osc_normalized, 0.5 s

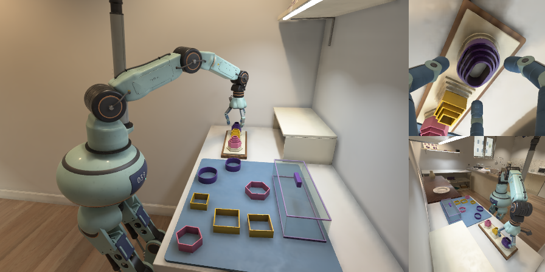R 444 505 95, -1 0 -100, 100 -1 -1, 78, tips 0 -47 147, 41 23 146, -40 23 146. Base. Camera 476 -740 525, -16 91 -38, 99 17 -2

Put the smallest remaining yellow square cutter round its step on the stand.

[-0.108, -0.662, 0.117, 0.000, 0.000, 0.000, -0.10, 0.000, 0.000, 0.000, 0.000, 0.000, 0.000, 0.000, 0.000, 0.000, 0.000, 0.000, 0.000]
